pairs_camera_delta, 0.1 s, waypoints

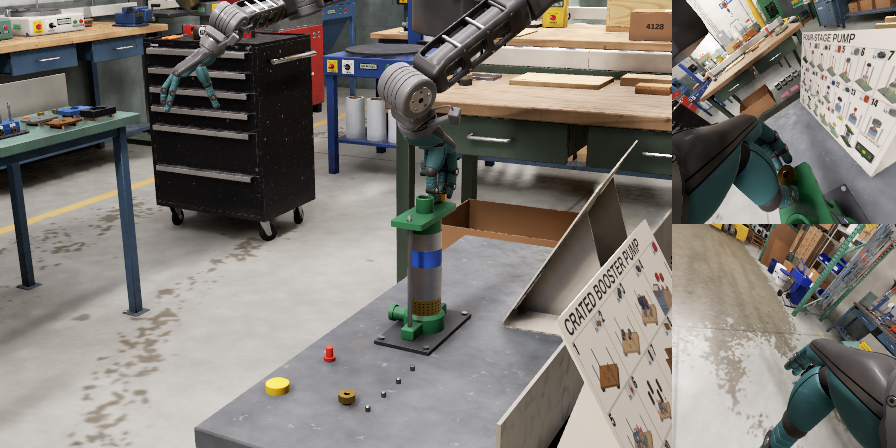R -351 -289 2198, 2 95 30, -97 9 -22, 96, tips 15 -12 123, 21 106 124, 4 106 125, -13 107 122. L 180 -53 1584, 2 96 29, -47 27 -84, 29, tips 15 -25 124, 24 -69 125, 6 -69 125, -10 -40 66. Base. Camera 663, -2 -95 -30

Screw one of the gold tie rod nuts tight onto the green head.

R: position x=+0 y=+0 z=+1 | L: position x=+1 y=-1 z=+0 rotation rx=-0.8 ry=-37.1 rz=-11.2 grip=-1 thumb thumb_x=-1 thumb_y=-1 thumb_z=+0 index index_x=+0 index_y=+0 index_z=+0 middle middle_x=+0 middle_y=+1 middle_z=+0 ring ring_x=+0 ring_y=+0 ring_z=+0 | base forward=+0 left=+0 turn_left=+0.0
